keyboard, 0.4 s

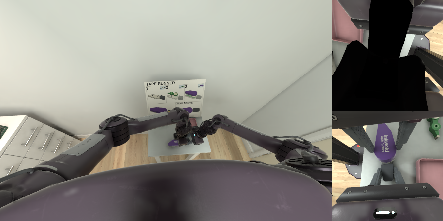R 143 772 239, -51 85 -10, -19 0 98, 33. L 87 730 228, 0 100 0, 19 0 -98, 51. Base. Head -6 57. Camera 789, 0 84 54, 100 0 0

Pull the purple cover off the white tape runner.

R> z17 L> a51 r2 s12 x14
